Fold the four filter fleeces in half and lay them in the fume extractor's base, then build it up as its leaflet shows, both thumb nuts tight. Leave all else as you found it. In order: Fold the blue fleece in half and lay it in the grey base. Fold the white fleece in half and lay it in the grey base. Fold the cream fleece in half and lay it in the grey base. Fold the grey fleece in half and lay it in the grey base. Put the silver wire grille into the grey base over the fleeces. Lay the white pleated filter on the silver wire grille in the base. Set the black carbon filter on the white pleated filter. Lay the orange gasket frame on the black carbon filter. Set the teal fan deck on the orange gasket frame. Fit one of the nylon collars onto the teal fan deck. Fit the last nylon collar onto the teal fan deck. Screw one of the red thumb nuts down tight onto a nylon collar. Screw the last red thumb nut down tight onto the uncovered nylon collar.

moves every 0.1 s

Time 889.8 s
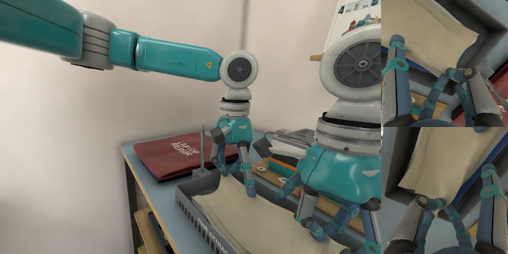C515 R544553299500600500597500524000t500495619i578500621m500507620r468500623e590495243 L522550341499600500403500476000t500512622i582500619m500501619r464500623e451484344 E539515

R503502502 L503502502
R503502501 L503502502
R504502501 L504502501
R504502502 L504502501
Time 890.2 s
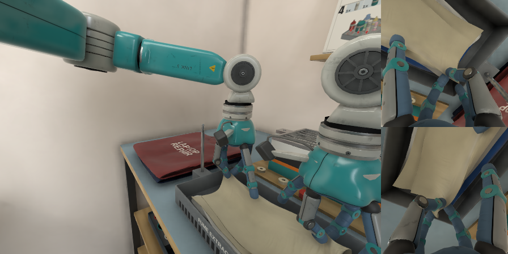C515 R545554300500600500597500524000t500495619i578500621m500507620r468500623e590496243 L524552342500600500403500476000t500512622i582500619m500501619r464500623e453485344 E539515

R503502502 L503502502
R503502501 L503502502
R503502501 L503502501
R504503501 L503502501
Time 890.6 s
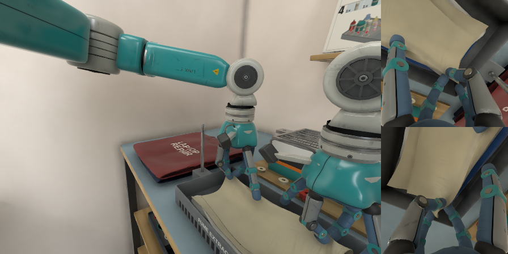C515 R547556301500600500597500524000t500495619i578500621m500507620r468500623e590496243 L525554343500600500403499476000t500512622i582500619m500501619r464500623e454486343 E539515

R503503502 L503502502
R503502502 L504502502
R503502501 L504502502
R504502501 L503502501
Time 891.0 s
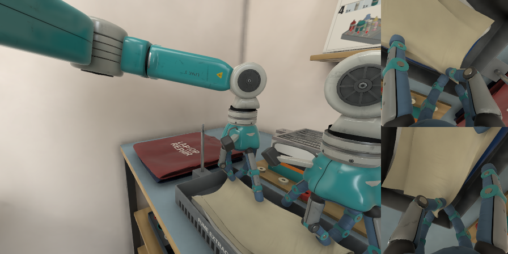C515 R549558302500600500597500524000t500495619i578500621m500507620r468500623e590497243 L527555344499600500403499476000t500512622i582500619m500501619r464500623e456487343 E539515

R503501501 L502501501
L501500500
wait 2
Lt500482488m500521482
Lt500511501m500493502
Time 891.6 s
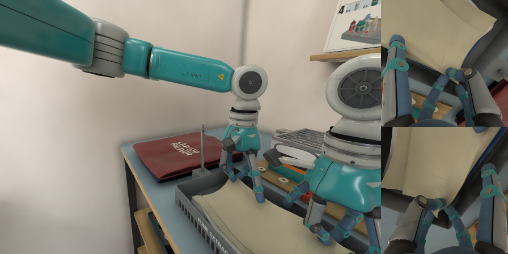C515 R549558302500600500597500524000t500495619i578500621m500507620r468500623e590497242 L528556344500600500403500476000t500512622i582500619m500501619r464500623e457488343 E539515

Lt500512501
Lt500513501
Lt500510501m500491503
Lm500491503
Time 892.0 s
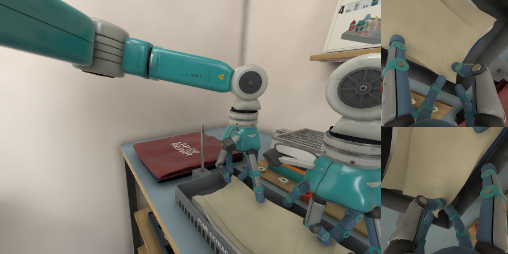C515 R549558302500600500597500524000t500495619i578500621m500507620r468500623e590497242 L528556344500600500403500476019t500526623i582500619m500493621r464500623e457488343 E539515

Lm500491502
Lm500493502
Lm500496501
hold
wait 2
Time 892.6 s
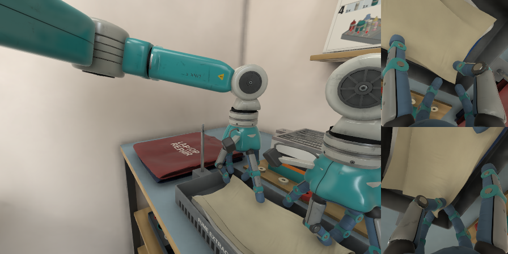C515 R549558302500600500597500524000t500495619i578500621m500507620r468500623e590497242 L528556344500600500403500476029t500528623i582500619m500485623r464500623e457488343 E539515

Rt500486504m500505500
Rt500485504m500507501
hold
Rt500493502m500509503
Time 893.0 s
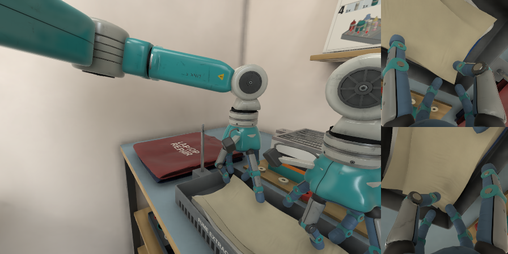C515 R549558302500600500597500524015t500482622i578500621m500511620r468500623e590497242 L528556344500600500403500476029t500528623i582500619m500485623r464500623e457488343 E539515

Rm500509502
Rm500509502
Rm500508501
hold
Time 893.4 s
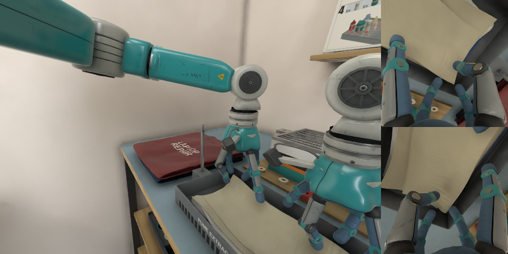C515 R549558302500600500597500524027t500480623i578500621m500520623r468500623e590497242 L528556344500600500403500476029t500528623i582500619m500485623r464500623e457488343 E539515

hold
hold
hold
R501497500 L501496500
R502494501 L502492501
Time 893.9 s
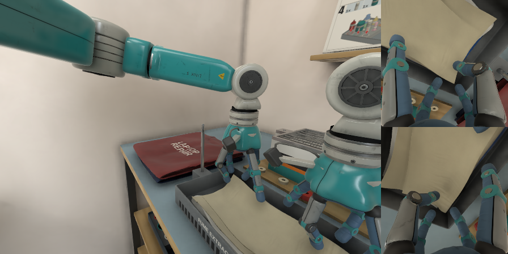C515 R550558303500600500597500524029t500480623i578500621m500523623r468500623e590497242 L528555344500600500403500476029t500528623i582500619m500485623r464500623e457488343 E539515

R504490502 L504487502
R506486503 L506484503
R507482503 L508481503
R508478503e504485501 L508477503
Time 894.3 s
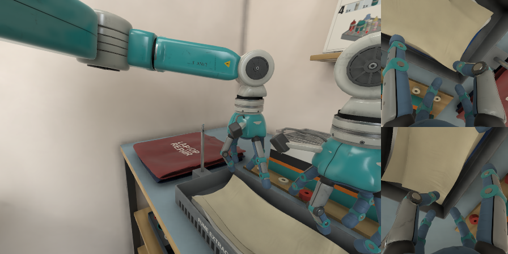C515 R552552304500600500597500524029t500480623i578500621m500523623r468500623e591494243 L531548346500600500403500476029t500528623i582500619m500485623r464500623e459485342 E539515

R507472502 L507472502
R506467501 L507468501
R505463499 L506465499
R505461498 L505462498
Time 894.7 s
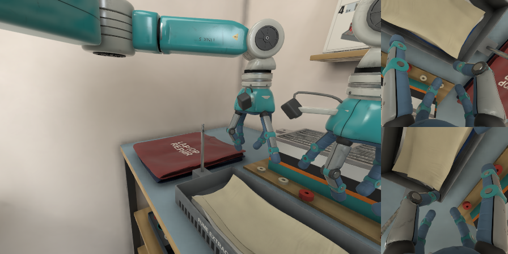C515 R555537304500600500597500524029t500480623i578500621m500523623r468500623e593487243 L534535346500600500403500476029t500528623i582500619m500485623r464500623e462479342 E539515

R504460498 L504461499
R504461498 L504463498
R503468498 L503469498
R502477498 L503477499
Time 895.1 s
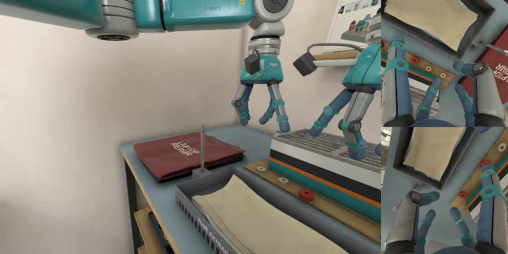C515 R557523304500600500597500524029t500480623i578500621m500523623r468500623e594479242 L536520346500600500403500476029t500528623i582500619m500485623r464500623e463471341 E539515

R501488499 L501488499
L500496499
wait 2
R499498499
hold
Ri495500502r486500501
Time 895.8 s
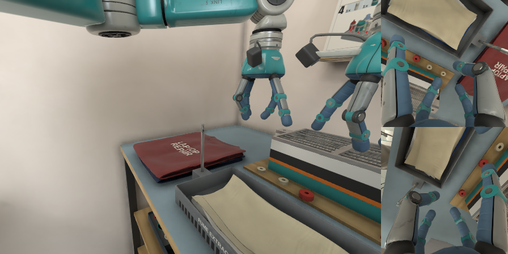C515 R557521304500600500597500524029t500480623i578500621m500523623r468500623e594477242 L536519346500600500403500476029t500528623i582500619m500485623r464500623e464470341 E539515

hold
Ri495500502r486500501
Rr486500500
Rr489500500
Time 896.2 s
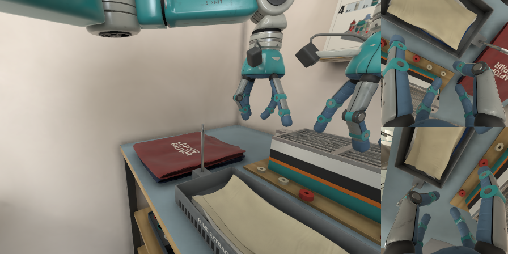C515 R557521304500600500597500524029t500480623i574500623m500523623r453500625e594477242 L536519346500600500403500476029t500528623i582500619m500485623r464500623e464470341 E539515

Rr491500500
Rr493500500
Rr494500500
Rr495500500
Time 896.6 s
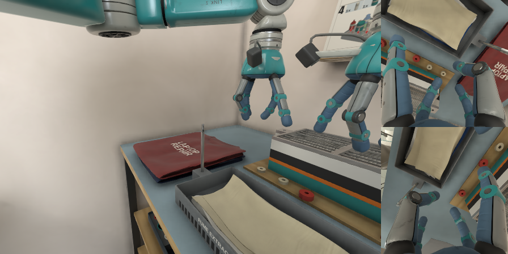C515 R557521304500600500597500524029t500480623i573500623m500523623r442500625e594477242 L536519345500600500403500476029t500528623i582500619m500485623r464500623e464470341 E539515

Rr495500500
Rr495500500
Rr495500500
Rr495500500
R503499496r495500500 L500498496
R510499489r495500499 L502498491
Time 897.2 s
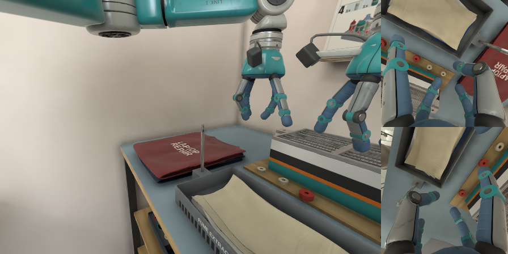C515 R558521304500600500597500524029t500480623i573500623m500523623r434500625e595477242 L536519345500600500403500476029t500528623i582500619m500485623r464500623e464470341 E539515

R519500480r495500499e522500482 L506498484
R528501472r495500499 L509498477
R532501467r496500499 L510498473
R533500466 L510498473
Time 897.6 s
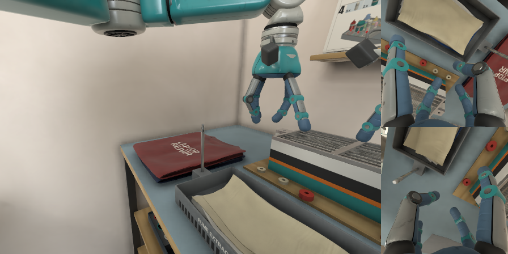C515 R569522293500600500597500524029t500480623i573500623m500523623r428500623e606478231 L539519337500600500403500476029t500528623i582500619m500485623r464500623e467470340 E539515

R533500466 L509498473
R533502466 L509498474
R533504467 L509498475
R534506469500501499500 L508498479
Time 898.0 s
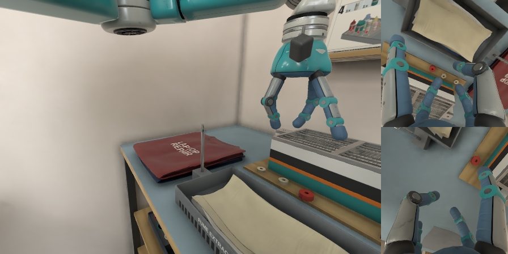C515 R583523278499600500597501524029t500480623i573500623m500523623r427500623e617480215 L543519326500600500403500476029t500528623i582500619m500485623r464500623e473470338 E539515

R534509470500502499500 L506499483
R534512472500502500500e514502463 L505499485
R535513472500502500500 L505499485e507497496
R535513472499503500500 L505498486
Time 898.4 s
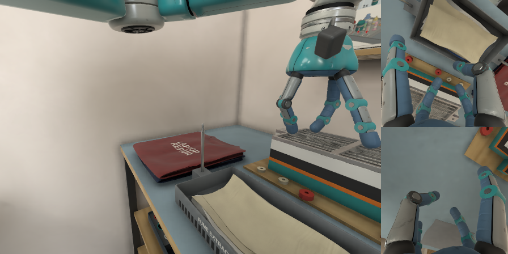C515 R598529266500600500598500521029t500480623i573500623m500523623r427500623e624481198 L546519319500600500403500476029t500528623i582500619m500485623r464500623e476469336 E539515

R535513472499503500500 L504498486
R535514472500503500500 L504498486
R535514472500502499500 L505499486
R535513472500502499500 L505499486
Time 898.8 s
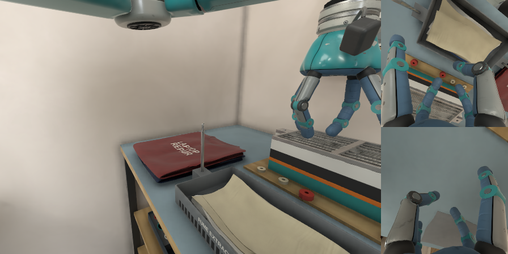C515 R613535254500600500599500517029t500480623i573500623m500523623r427500623e626482183 L549518313500600500403500476029t500528623i582500619m500485623r464500623e480468334 E539515

R535513472500503500500 L505499487
R534513472500503500500 L505498487
R534513472500502500500 L505498486
R535513472500502500500 L505498486
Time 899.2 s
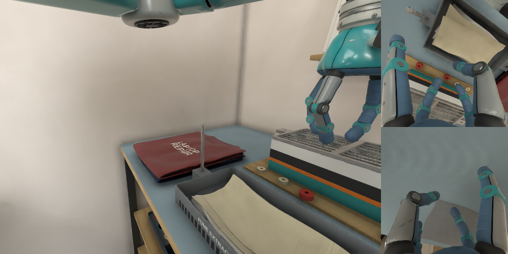C515 R629541242500600500599500513029t500480623i573500623m500523623r427500623e626482170 L551518308500600500403500476029t500528623i582500619m500485623r464500623e483468332 E539515

R535513472500503500500e497497478 L505499486
R535514472500503499500e497497482 L505499486
R534514472500503499500e497498484 L504499486
R533514473 L504498487
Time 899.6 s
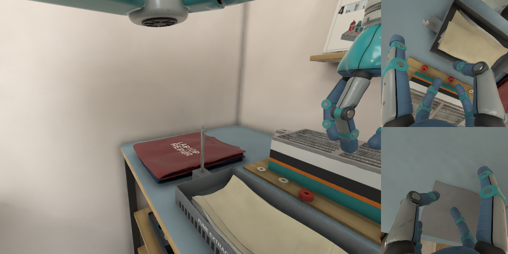C515 R644548230500600500600500509029t500480623i573500623m500523623r427500623e624481161 L553519302500600500403500476029t500528623i582500619m500485623r464500623e487468329 E539515

R530516475500502500500 L504498488
R526518479 L503498490
R522520482 L502499492
R519522484 L501499494
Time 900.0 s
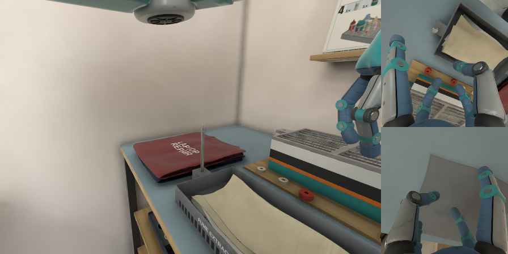C515 R656556221500600500600500507029t500480623i573500623m500523623r427500623e624484158 L555519298500600500403500476029t500528623i582500619m500485623r464500623e489468327 E539515

R516521487 L501499495
R512516490 L501499496
R507509494
L499498499
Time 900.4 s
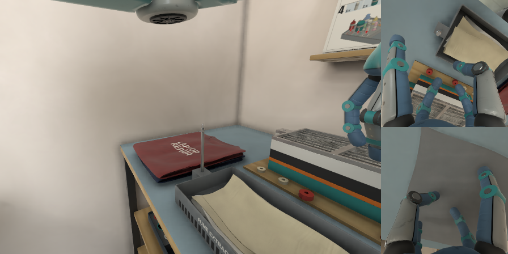C515 R661564216500600500600500507029t500480623i573500623m500523623r427500623e623487159 L555519296500600500403500476029t500528623i582500619m500485623r464500623e490468327 E539515

hold
hold
hold
R500502499
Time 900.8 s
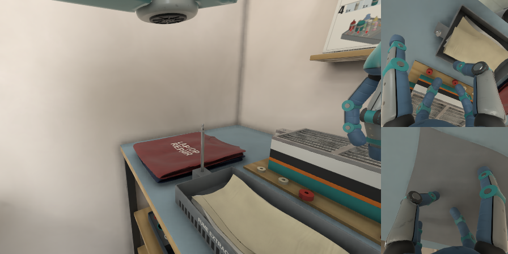C515 R661564216500600500600500507029t500480623i573500623m500523623r427500623e623487159 L555519296500600500403500476029t500528623i582500619m500485623r464500623e490468327 E539515

R500508499
R499510499
R499506499
R500502499
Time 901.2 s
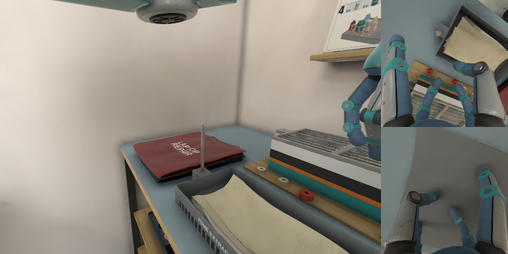C515 R661567216500600500600500507029t500480623i573500623m500523623r427500623e623489159 L555519296500600500403500476029t500528623i582500619m500485623r464500623e490468327 E539515

R500502499
hold
hold
R500501499
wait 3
R497501500
R492501501
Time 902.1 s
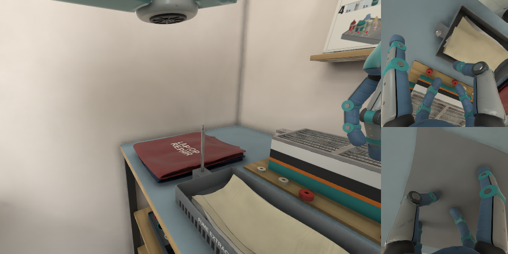C515 R661567216500600500600500507029t500481623i573500623m500523623r427500623e624489159 L555519296500600500403500476029t500528623i582500619m500485623r464500623e490468327 E539515

R485501504
R478501506
R474501506
R474501506
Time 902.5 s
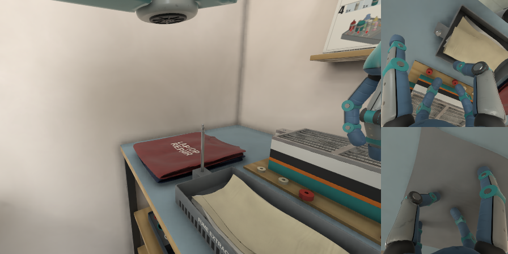C515 R654567219501600500600499507029t500482622i573500623m500524623r427500623e623488158 L555519296500600500403500476029t500528623i582500619m500485623r464500623e490468327 E539515

R473501506
R473501506
R473501506
R473501506
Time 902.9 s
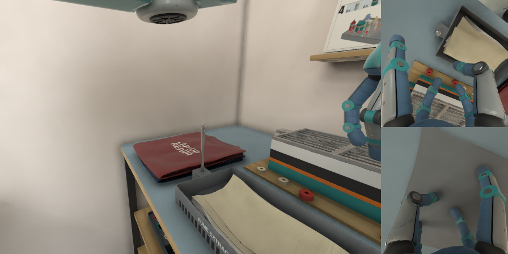C515 R642567222501600500600499507029t500482622i573500623m500524623r427500623e623488157 L555519296500600500403500476029t500528623i582500619m500485623r464500623e490468327 E539515

R473502506
R473501507
R473501507
R473501506
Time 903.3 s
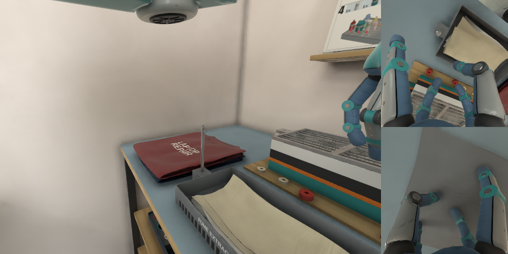C515 R632567225501600500600499507029t500482622i573500623m500524623r427500623e623489157 L555519296500600500403500476029t500528623i582500619m500485623r464500623e490468327 E539515

R472501506
R472501506
R473501506
R473501507
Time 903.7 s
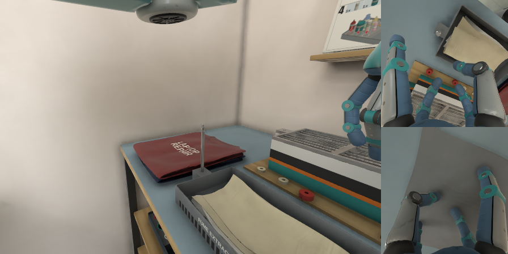C515 R622567227501600500600499507029t500482622i573500623m500524623r427500623e623490159 L555519296500600500403500476029t500528623i582500619m500485623r464500623e490468327 E539515

R473501507
R473501506
R473501506
R473501506
